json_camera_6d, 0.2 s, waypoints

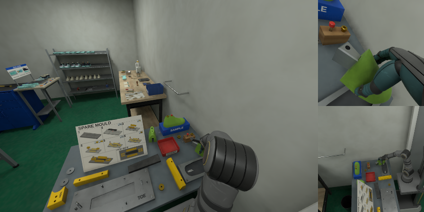R 293 286 708, -9 81 58, 70 -36 61, 65, tips 13 2 105, 18 78 105, 3 80 105. Base. Camera 722, 0 -86 -51
{"arm": {"position": [0.293, 0.286, 0.708], "rotation": [-0.705, -0.460, 0.540, 0.704, -0.358, 0.613], "gripper": 0.065, "thumb": [0.013, 0.002, 0.105], "index": [0.018, 0.078, 0.105], "middle": [0.003, 0.080, 0.105]}, "base": [0.000, 0.000, 0.000]}

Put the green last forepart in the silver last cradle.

{"arm": {"position": [0.296, 0.292, 0.699], "rotation": [-0.830, -0.381, 0.407, 0.548, -0.423, 0.722], "gripper": 0.050, "thumb": [0.014, 0.033, 0.101], "index": [0.018, 0.058, 0.105], "middle": [0.003, 0.069, 0.104]}, "base": [0.000, 0.000, 0.000]}
